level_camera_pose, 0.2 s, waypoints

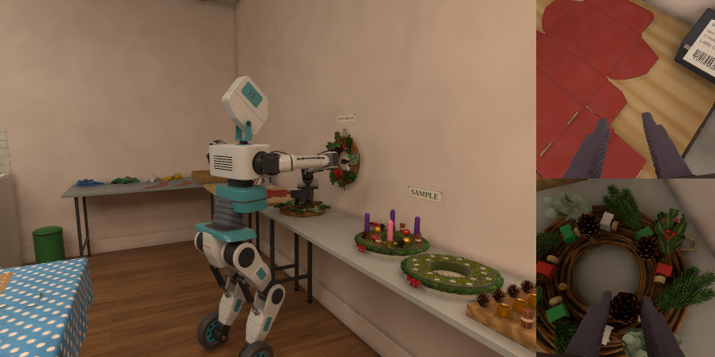R 246 449 2102, 6 87 50, 99 0 -13, 38. L -14 369 2454, 19 87 46, 93 0 -38, 44. Base. Camera 535, 0 14 99, 100 2 0
R561612775506587550599500487038 L496592864519587546593500462044 B500500500

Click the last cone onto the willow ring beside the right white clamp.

R561612775506587550599500487000
